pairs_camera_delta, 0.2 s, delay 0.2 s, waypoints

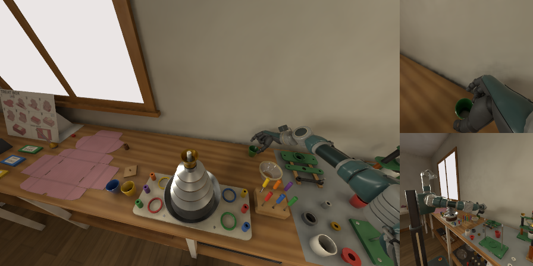R 302 67 721, -58 64 51, -7 -66 75, 48, tips 15 4 125, 15 90 126, 6 43 74, -10 40 66, -22 39 59. Base. Camera 606, 0 -75 -66

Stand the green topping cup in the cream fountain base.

position x=+0 y=+1 z=+1 rotation rx=+0.2 ry=+0.1 rz=-0.1 grip=+1 thumb thumb_x=+0 thumb_y=+0 thumb_z=+0 index index_x=+0 index_y=+0 index_z=+0 middle middle_x=+0 middle_y=+0 middle_z=-1 ring ring_x=+0 ring_y=+0 ring_z=-1 little little_x=+0 little_y=+0 little_z=-1 | base forward=+0 left=+0 turn_left=+0.0
